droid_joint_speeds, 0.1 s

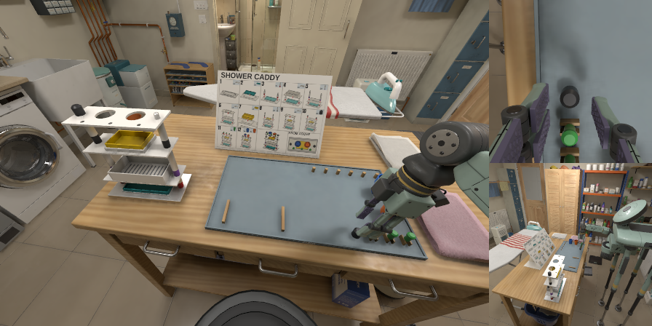R joints 104 100 -74 117 115 -96 -73, 523 -250 71, 0 15 -99, 100 -1 0, 40. Torso joints 607. Base. Head 8 42. Camera 238 12 492, 73 10 -68, 14 -99 0

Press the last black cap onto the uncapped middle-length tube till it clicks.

[0.00, -0.06, -0.07, 0.06, -0.08, 0.04, 0.02, 0.67, 0.000, 0.000, 0.000, 0.00, 0.00, 0.00]
